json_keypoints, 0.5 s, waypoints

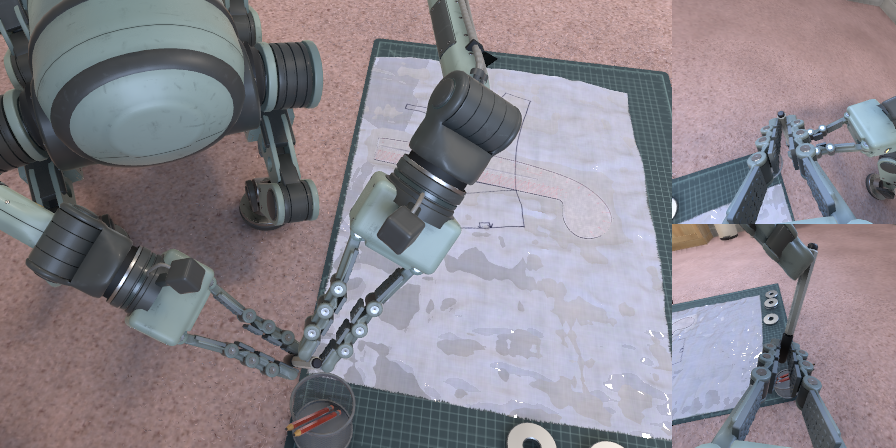R 563 69 239, 47 71 -53, 68 -67 -30, 11. L 607 99 328, 32 -64 -70, -57 -72 40, 10. Camera 860 14 850, -58 21 -79, 33 95 2
{"right": {"points": [507.5, -16.2, 302.5, 552.7, 79.5, 243.8, 574.0, 58.5, 234.2]}, "left": {"points": [568.3, 175.9, 411.8, 598.2, 88.1, 334.3, 615.0, 109.3, 322.3]}}

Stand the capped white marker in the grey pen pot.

{"right": {"points": [509.2, -15.3, 304.7, 558.4, 76.9, 244.8, 572.3, 63.2, 238.7]}, "left": {"points": [567.8, 175.9, 410.5, 600.1, 91.5, 331.0, 611.7, 106.2, 322.7]}}
